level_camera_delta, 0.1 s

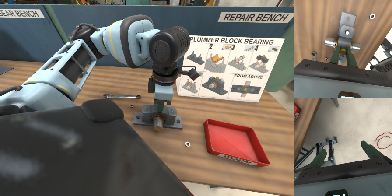R 393 147 -231, 0 100 0, 69 0 -72, 110. L 49 289 231, -1 100 0, -11 -1 -99, 22. Base. Head 46 47. Camera 402, 0 73 69, 100 0 0

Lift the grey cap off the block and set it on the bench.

R500500500 L500485501500500500479 B500500500
